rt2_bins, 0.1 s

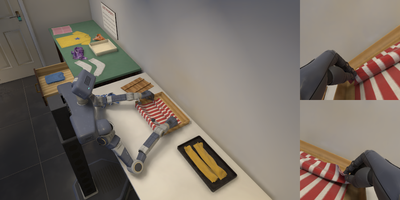R 658 -148 864, 51 41 -75, 82 4 58, 0, tips 14 41 125, 23 49 125, 4 48 126, -13 47 122, -28 49 110. L 659 167 863, 57 -3 -82, -82 4 -58, 0, tips 14 -44 125, 23 -47 124, 3 -55 127, -13 -47 122, -27 -48 109. Base. Camera -112 -1096 2159, 38 65 -66, 86 -51 0

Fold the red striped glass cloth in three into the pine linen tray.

0 126 129 126 120 130 124 255 128 128 128 128 128 128 128 128 128 128 128 128 128 128 128 125 128 125 129 132 128 255 128 128 128 128 128 128 128 128 128 128 128 128 128 128 128 128 128 128
